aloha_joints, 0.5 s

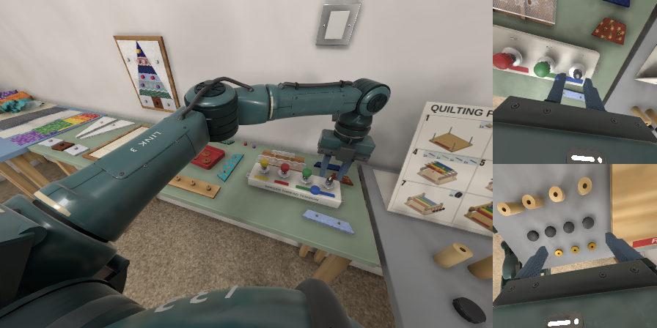R joints 25 114 -22 112 112 -86 11, 314 -475 141, 0 0 -100, 0 -100 0, 110. L joints 99 -5 -94 58 101 -91 63, 510 -74 92, 0 0 -100, 1 -100 0, 34. Torso joints 249. Base. Head 21 40. Camera 109 30 407, 72 27 -64, 35 -94 0
[1.736, -0.084, -1.648, 1.007, 1.762, -1.581, 1.098, 0.31, 0.432, 1.997, -0.383, 1.949, 1.959, -1.505, 0.195, 1.00, 0.249, 0.000, 0.000, 0.000, 0.359, 0.690]

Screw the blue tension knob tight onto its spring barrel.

[1.740, 0.057, -1.678, 1.269, 1.766, -1.528, 1.210, 0.31, 0.432, 1.997, -0.380, 1.948, 1.960, -1.508, 0.194, 1.00, 0.248, 0.000, 0.000, 0.000, 0.359, 0.689]
